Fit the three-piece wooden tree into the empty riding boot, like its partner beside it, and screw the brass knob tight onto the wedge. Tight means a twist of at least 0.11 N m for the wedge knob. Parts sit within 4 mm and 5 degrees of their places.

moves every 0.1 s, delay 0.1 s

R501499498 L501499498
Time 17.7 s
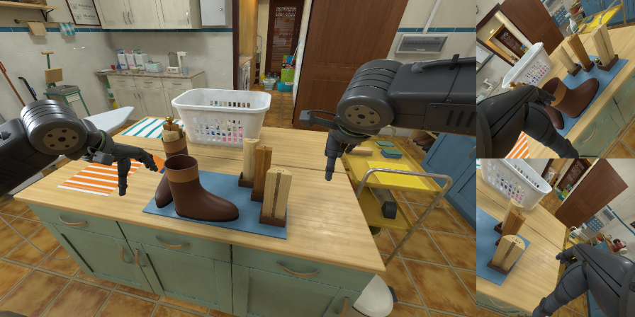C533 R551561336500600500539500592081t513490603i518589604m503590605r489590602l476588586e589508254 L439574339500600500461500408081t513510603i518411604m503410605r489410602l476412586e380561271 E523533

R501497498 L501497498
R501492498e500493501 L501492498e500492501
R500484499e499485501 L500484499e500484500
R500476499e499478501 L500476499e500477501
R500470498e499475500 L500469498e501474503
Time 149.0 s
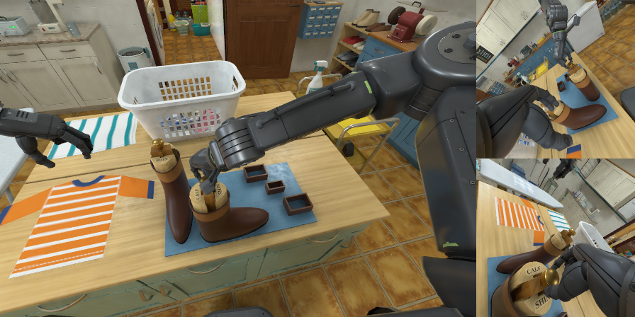C548 R480597318500600500423500563015t512520605i515557605m505537559r492535553l482534547e569526308 L411572315500600499411500454052t513493605i520428605m506428605r492466555l482467550e371543236 E494548

Rt502498499i498503500
Rt500496499i498505500
Rt497496500i500505500
Rt492498500i507502500
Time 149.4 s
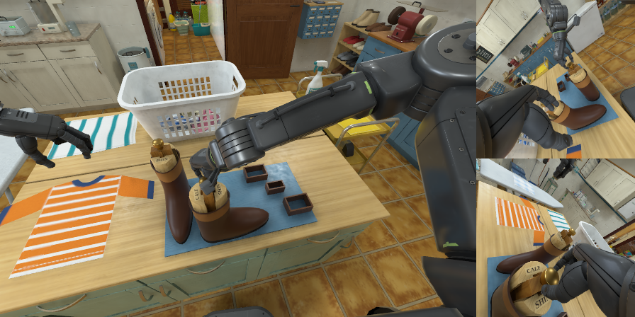C548 R480597317500600500423500563019t515517604i512561605m505537559r492535553l482534547e569526308 L411572315500600499411500454052t513493605i520428605m506428605r492466555l482467550e371543236 E494548

Rt485502500i513498500
Rt483507500i516493500
Rt488509500i510492500
Rt499511500i502490499
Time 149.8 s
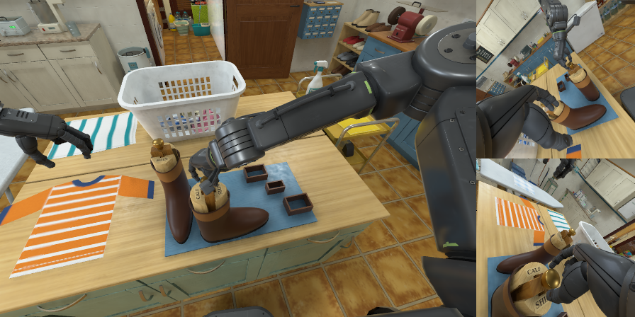C548 R480597318500600500423500563016t498519605i527558606m505537559r492535553l482534547e569526308 L411572315500600499411500454052t513493605i520428605m506428605r492466555l482467550e371543237 E494548

Rt509515499i494486497
Rt512516498i491484495
Rt514510499i493488496
Ri493488496
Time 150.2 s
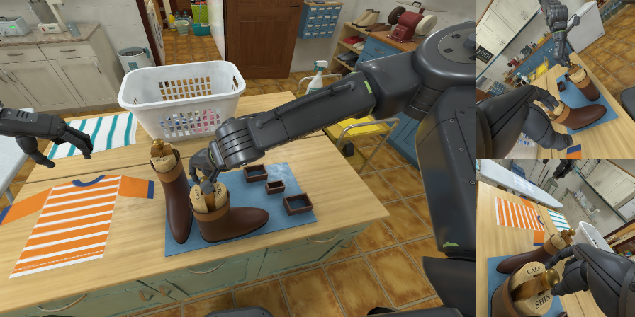C548 R480597318500600500423500563006t499527605i527552605m505537559r492535553l482534547e569526308 L411572315500600499411500454052t513493605i520428605m506428605r492466555l482467550e371543236 E494548

Rt514510498i492489495
Rt514512497
Rt514513496i492488495
Rt514515495i493487495
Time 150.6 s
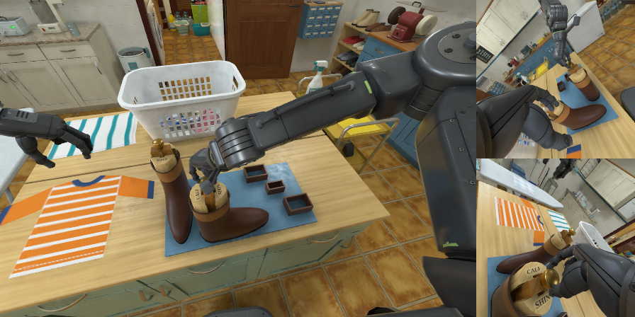C548 R480597318500600500423500563011t504522605i523555605m505537559r492535553l482534547e569526308 L411572315500600499411500454052t513493605i520428605m506428605r492466555l482467550e371543236 E494548

Ri493486495
Rt511517495i494485495
hold
Rt503500499i497502500
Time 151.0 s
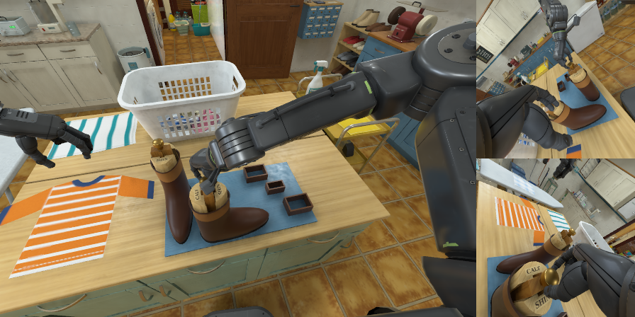C548 R480597317500600500423500563015t513520605i513557605m505537559r492535553l482534547e569526308 L411572315500600499411500454052t513493605i520428605m506428605r492466555l482467550e371543236 E494548

Rt501497499i499505500
Rt500496499i500505500
Rt495497500i504503500
Rt488501500i511499500
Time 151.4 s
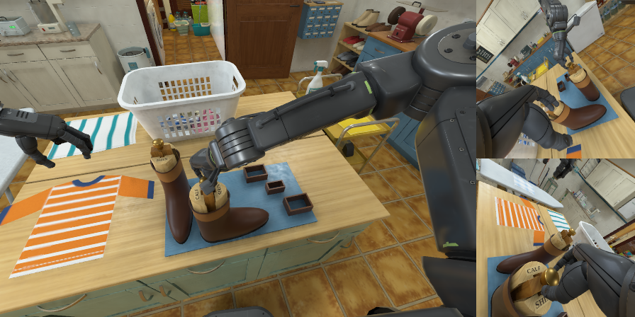C548 R480597317500600500423500563021t515517604i512562605m505537559r492535553l482534547e569526308 L411572315500600499411500454052t513493605i520428605m506428605r492466555l482467550e371543236 E494548

Rt483506500i516495500
Rt485508500i514493500
Rt494510500i506491499
Rt505513500i497488498
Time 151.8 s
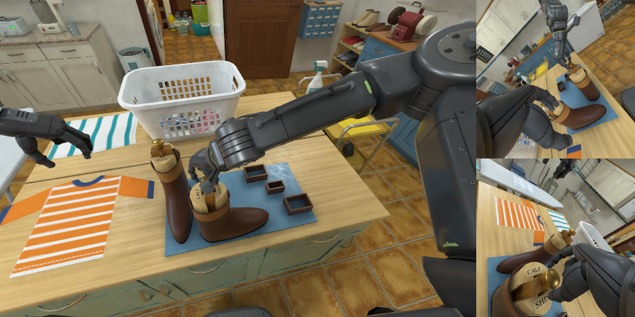C548 R480597318500600500423500563015t498520605i528558606m505537559r492535553l482534547e569526308 L411572315500600499411500454052t513493605i520428605m506428605r492466555l482467550e371543237 E494548

Rt512516499i491484496
Rt514510499
hold
Rt514510498i492488495
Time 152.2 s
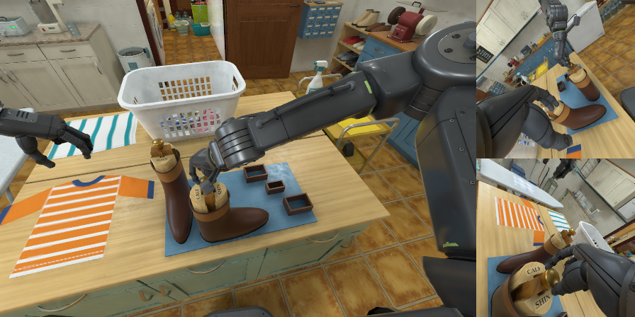C548 R480596318500600500423500563006t500526605i527552605m505537559r492535553l482534547e569526308 L411572315500600499411500454052t513493605i520428605m506428605r492466555l482467550e371543237 E494548

Rt513511497i491488495
Rt513512496
Rt513514496i492488495
Rt513516495i493487495
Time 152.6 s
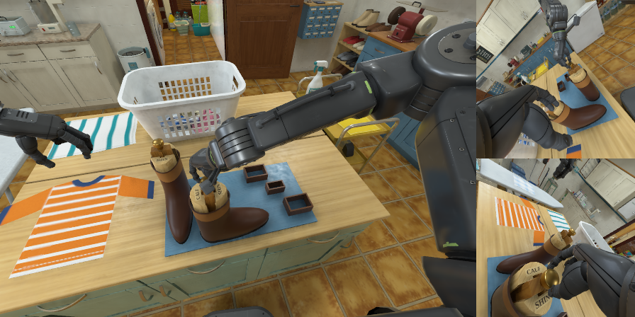C548 R480596318500600500423500563012t504522605i523554606m505537559r492535553l482534547e569526308 L411572315500600499411500454052t513493605i520428605m506428605r492466555l482467550e371543236 E494548

Rt512517495i494486495
hold
Rt503501499i496501500
Rt501498499i498504500
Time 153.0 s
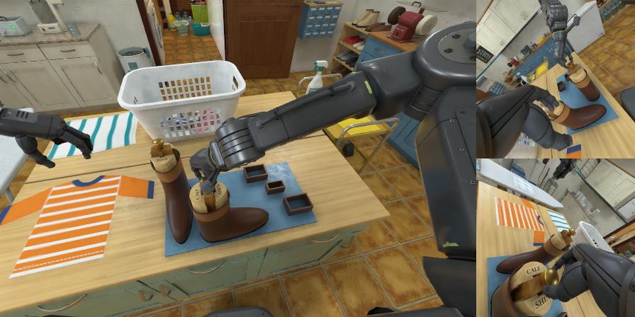C548 R480597318500600500423500563015t514519605i514557605m505537559r492535553l482534547e569526308 L411572315500600499411500454052t513493605i520428605m506428605r492466555l482467550e371543236 E494548

Rt500496500i498505500
Rt498497500i502504500
Rt491499500i508501500
Rt485504500i515497500
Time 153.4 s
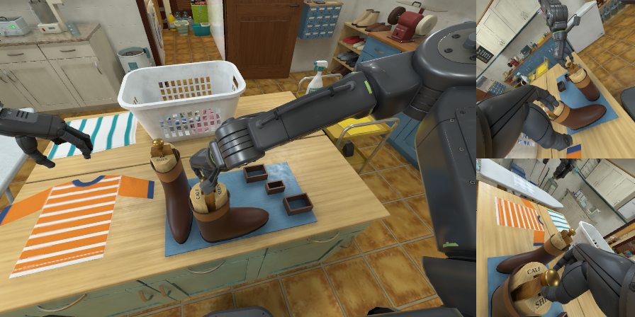C548 R480597317500600500423500563022t513516605i513563606m505537559r492535553l482534547e569526308 L411572315500600499411500454052t513493605i520428605m506428605r492466555l482467550e371543237 E494548

Rt483508500i515493500
Rt490509500i509492500
Rt501512500i500489499
Rt510515499i493485496
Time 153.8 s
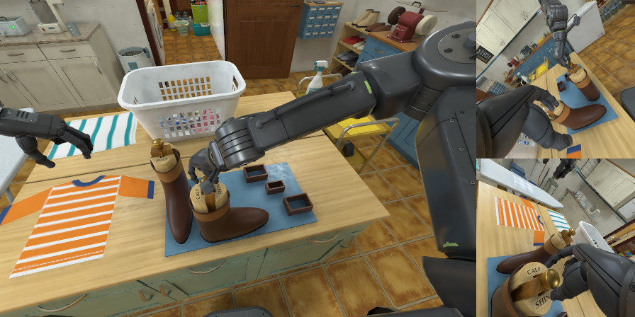C548 R480597318500600500423500563011t496523605i529555606m505537559r492535553l482534547e569526308 L411572315500600499411500454052t513493605i520428605m506428605r492466555l482467550e371543237 E494548

Rt512516498i491484495
R501500499t513509499i492488496
Rt514509499
Rt514510498i492488495
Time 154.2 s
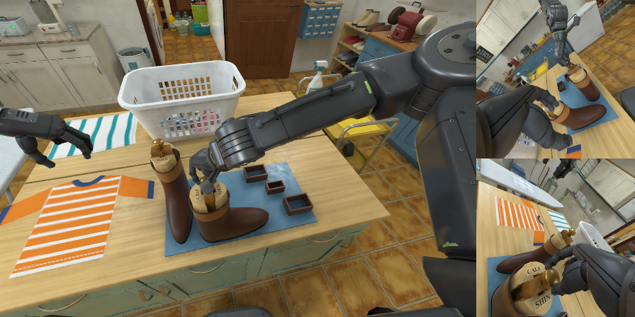C548 R480597318500600500423500563007t500526605i527552606m505537559r492535553l482534547e569526308 L411572315500600499411500454052t513493605i520428605m506428605r492466555l482467550e371543237 E494548

Rt514512497i492488495
Rt514513496i492488495
Rt514515495i492487494
Ri493486495
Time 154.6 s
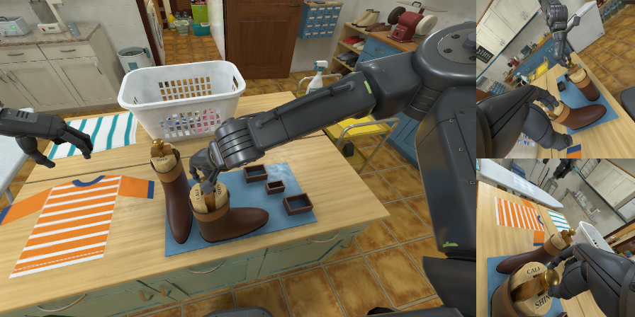C548 R480597318500600500423500563013t506521605i521556606m505537559r492535553l482534547e569526308 L411572315500600499411500454052t513493605i520428605m506428605r492466555l482467550e371543236 E494548

Rt510518495
Rt508518494
Rt502499499i498502500
Rt501496499i499505500
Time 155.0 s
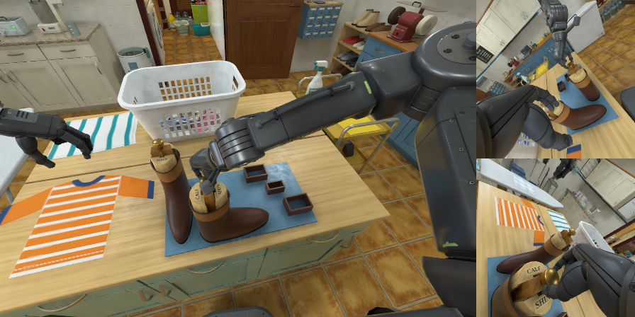C548 R480597318500600500423500563015t515520605i513558605m505537559r492535553l482534547e569527308 L411572315500600499411500454052t513493605i520428605m506428605r492466555l482467550e371543236 E494548

Rt499496500
Rt493498500i505503500
Rt486502500i512499500
Rt483507500i516494500
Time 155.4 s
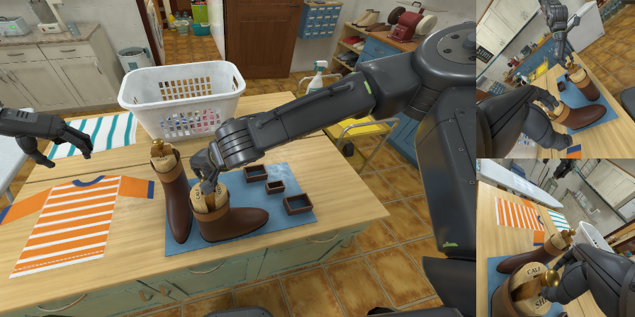C548 R480597318500600500423500563022t511516605i515563606m505537559r492535553l482534547e569526308 L411572315500600499411500454052t513493605i520428605m506428605r492466555l482467550e371543237 E494548

Rt487509500i512492500
Rt497510500i504490499
Rt507514499i496487497
Rt512516498i491485495
